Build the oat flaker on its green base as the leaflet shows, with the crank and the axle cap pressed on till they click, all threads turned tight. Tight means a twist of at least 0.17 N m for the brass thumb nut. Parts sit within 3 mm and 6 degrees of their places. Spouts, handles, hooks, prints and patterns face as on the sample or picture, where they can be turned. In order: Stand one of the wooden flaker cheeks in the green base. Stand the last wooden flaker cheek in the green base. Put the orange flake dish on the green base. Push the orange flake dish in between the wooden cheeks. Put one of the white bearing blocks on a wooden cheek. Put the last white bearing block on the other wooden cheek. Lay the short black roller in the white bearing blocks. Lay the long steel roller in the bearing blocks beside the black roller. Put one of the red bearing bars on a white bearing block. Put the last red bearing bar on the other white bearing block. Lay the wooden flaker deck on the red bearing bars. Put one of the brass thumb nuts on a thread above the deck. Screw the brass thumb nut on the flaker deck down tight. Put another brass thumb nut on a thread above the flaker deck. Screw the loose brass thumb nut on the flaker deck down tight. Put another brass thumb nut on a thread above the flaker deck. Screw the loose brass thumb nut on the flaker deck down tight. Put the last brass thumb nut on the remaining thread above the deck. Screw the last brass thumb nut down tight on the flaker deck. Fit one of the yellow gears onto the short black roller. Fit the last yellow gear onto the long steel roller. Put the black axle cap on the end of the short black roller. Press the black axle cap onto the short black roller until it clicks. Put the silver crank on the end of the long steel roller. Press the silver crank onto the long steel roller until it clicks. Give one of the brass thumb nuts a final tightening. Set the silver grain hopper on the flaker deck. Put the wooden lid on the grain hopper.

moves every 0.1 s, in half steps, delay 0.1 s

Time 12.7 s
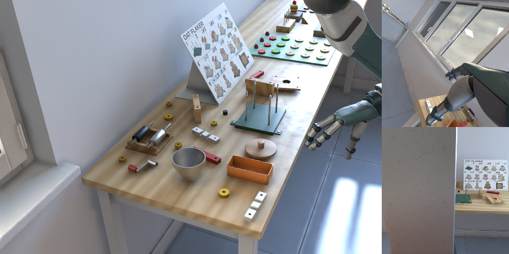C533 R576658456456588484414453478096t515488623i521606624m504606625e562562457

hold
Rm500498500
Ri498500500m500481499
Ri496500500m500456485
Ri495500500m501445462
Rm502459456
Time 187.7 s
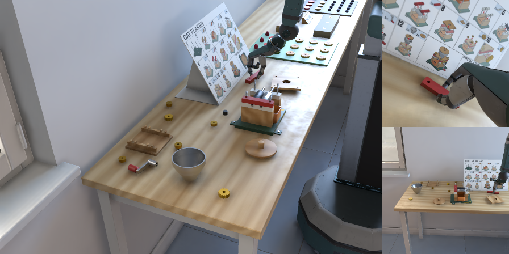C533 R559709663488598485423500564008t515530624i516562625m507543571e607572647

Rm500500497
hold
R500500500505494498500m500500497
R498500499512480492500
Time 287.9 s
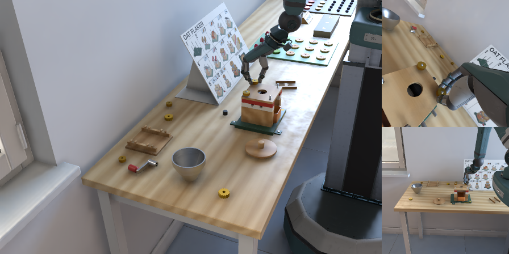C533 R549681596499599490401501516014t512528623i523558626m505557624e599543600

R505506509481526503500
R508506508482526506500
R506504507482526506500
R506504507482526506500t513538482i495468483
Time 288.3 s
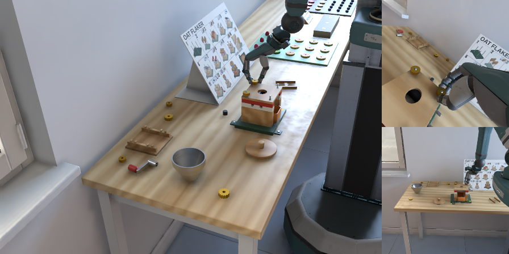C533 R549681596493597478406501533013t512530623i524558626m504556624e598544601

R506504507484522506500
R506504507487518505500
R504502506492512503500
R503502503496506500500t513538482i495467482m500491496
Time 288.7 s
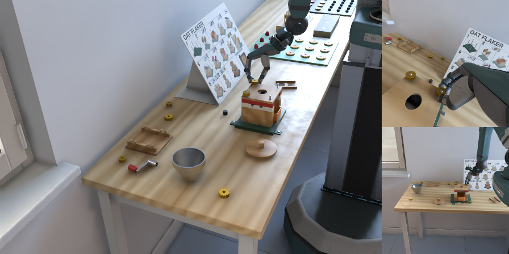C533 R550681597485594469411501546012t513530623i524559627m504555623e597545602

hold
hold
R500500500500500500500
Rt514538481i496466481
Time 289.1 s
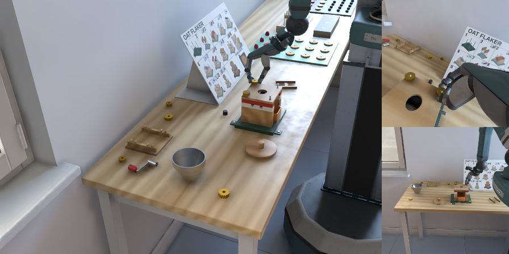C533 R550681597484594468412501548012t513530623i523559627m503554623e597545602

hold
hold
Rt510524492i497478491m501495498
Rt502504499i500496499m500499500
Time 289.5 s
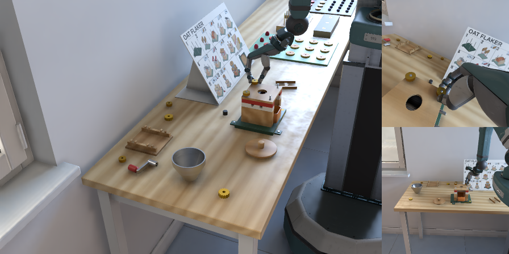C533 R550681596485594469412501547012t513530623i522560627m503554623e597545602

Rt500499500i501501500m500502500
Rt500497500i503502500m500504500
Rt500493500i501509499m500510501
Rt501492501i500510498m500514502
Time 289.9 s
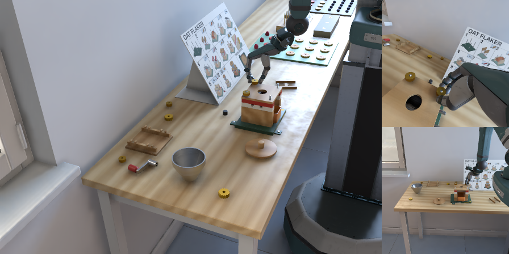C533 R550681597484594468412501547017t513528623i522563627m503556623e597545602

Rt502497501i499507498m501514502
Rt502502501i499501499m501511502
Ri499498500m501502501
Rm500498500
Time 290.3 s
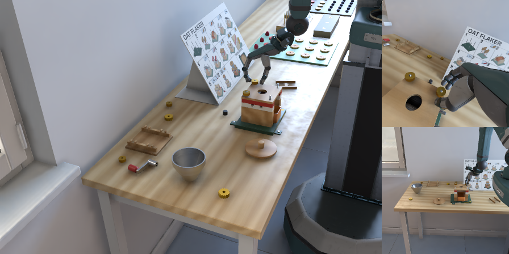C533 R550681597484594468412501548034t514522624i522571625m504571625e597545602

R500500500503496499500m500497500
R499502497513484495500m500498500
R497502497521472491500
R496502494525466491500
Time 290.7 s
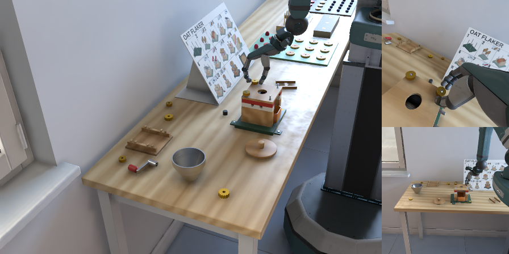C533 R550681597487595471410501543030t516525625i521569625m504569625e597545602

R497502492525462491500
R497502492526462494500t497500500
R499502493526462496500
R499502493527462498500
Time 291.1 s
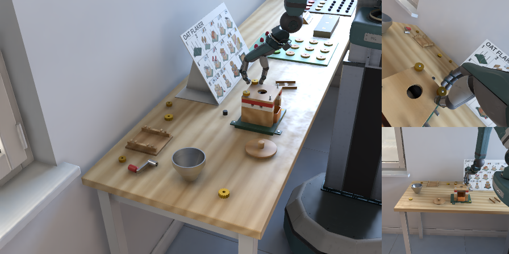C533 R549681596499599488402501518029t517525625i521569625m504569625e599543600

R500502494526460500500
R500504494526460500500t497500500
R500504494527460503500
R502504494526462506500t497499500
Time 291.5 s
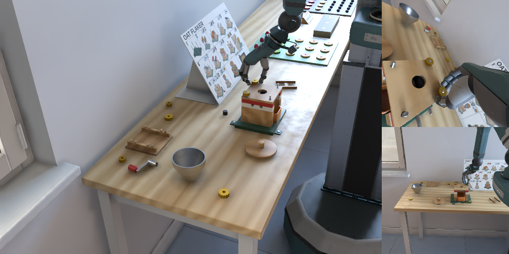C533 R549681595501600508401501489028t516526624i521569625m504569625e599542598

R504504495525464508500
R504504495523466508500t500499500
R504504495519474506500t501500500
R504504495510486502500i501499500
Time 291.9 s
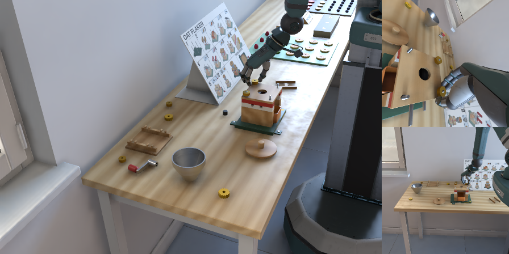C533 R549681595491596525407501463029t513525624i521569625m504569625e599543597

R503504497t501500500
Rt501500500
hold
Rt501506500i501500500m500495500
R505504493
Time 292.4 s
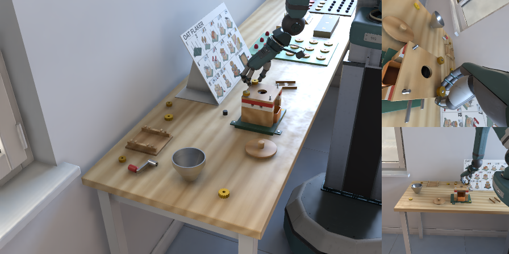C533 R549681595488595529409501458029t515525625i520569625m504569625e599543596

Rm500495500
R505504493t500500499m500495500
Rm500495500
Rm500495500
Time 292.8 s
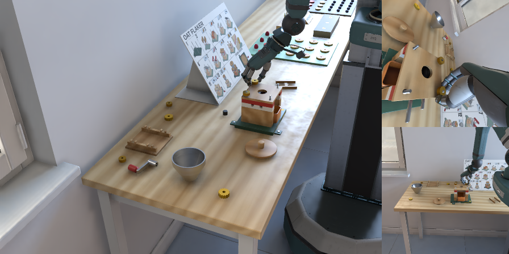C533 R549681595488595529409501457024t515527624i520570625m504562625e599543596

Rm500495500
Rt500499500m500497500
Rt501512497i501492498m500496497
Rt503527491i500482495m501491495
Rt505540482i500473490m501487493
hold
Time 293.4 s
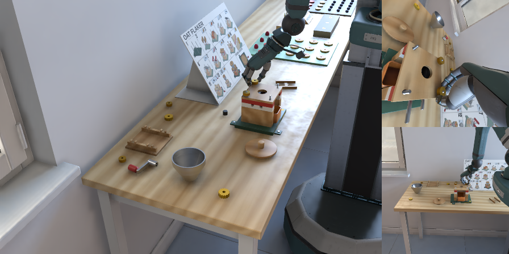C533 R549681595488595529410501457020t514528624i520569625m504558625e599543596

Ri501473490m500486494
Rm500486493
R505502493499502497500
R503502493492510494500t506537482m501490495
